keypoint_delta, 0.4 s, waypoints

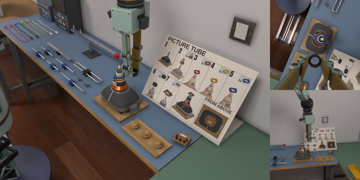R -5 489 804, 3 100 0, 53 -1 84, 40. Base. Camera 710, 1 60 80, 100 -1 0

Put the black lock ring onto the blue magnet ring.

R451482547519500502470501500
